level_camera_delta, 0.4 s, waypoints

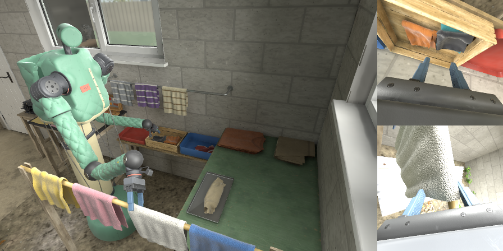R -264 791 635, 11 59 -80, -24 -77 -60, 73. L -374 1200 1830, 23 79 57, -95 5 31, 46. Base. Camera 1974, -3 53 85, 100 6 0

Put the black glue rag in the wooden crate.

R490500505500500500499 L500500500
